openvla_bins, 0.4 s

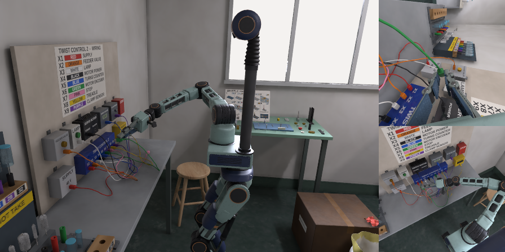R -345 56 1424, -54 51 -67, 16 -71 -68, 15. Base. Camera 744, 2 -95 -30

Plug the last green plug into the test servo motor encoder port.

115 105 176 86 168 131 0 128 128 128
